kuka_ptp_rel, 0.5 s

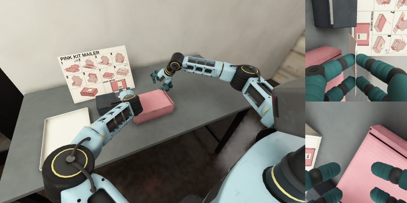R joints 89 41 -88 73 -100 65 20, 672 -228 139, 46 12 -88, -85 -22 -47, 33, tips 19 -25 109, 19 25 110, -19 25 109, -19 -25 109. L joints 102 20 -112 88 -140 43 82, 673 -2 179, 82 -27 -51, 49 -16 86, 0, tips 19 6 130, 19 -7 130, -19 -7 131, -19 6 131. Torso joints 641. Base. Camera 138 239 701, 56 -44 -70, -62 -78 0

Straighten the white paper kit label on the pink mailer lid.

R: PTP_REL {A1 0.09, A2 0.00, A3 0.04, A4 -0.01, A5 0.05, A6 0.11, A7 -0.02}
R: GRIP(33.6)
L: PTP_REL {A1 -0.92, A2 -17.40, A3 2.84, A4 -6.34, A5 2.20, A6 11.54, A7 5.86}
SET_torso({t1 -1.0})
